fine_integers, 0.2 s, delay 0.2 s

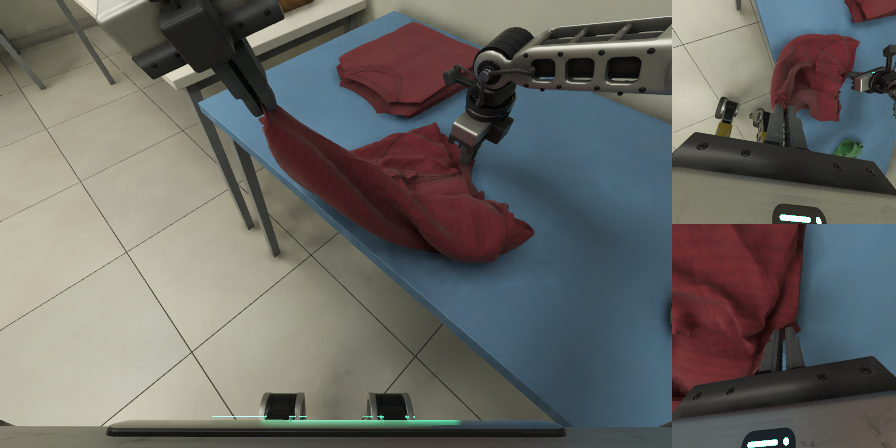R 563 -263 835, 13 -15 -98, 67 -71 20, 7. L 382 76 1081, 24 -25 -94, 20 -93 30, 4. Base. Head 0 56. Camera 111 0 1262, 56 0 -83, 0 -100 0
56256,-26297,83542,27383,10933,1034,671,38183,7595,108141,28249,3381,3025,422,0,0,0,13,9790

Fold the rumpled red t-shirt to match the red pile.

56383,-26186,81658,27350,10905,1173,370,38175,7612,108157,28245,3364,3021,0,1,2,-3,13,9782
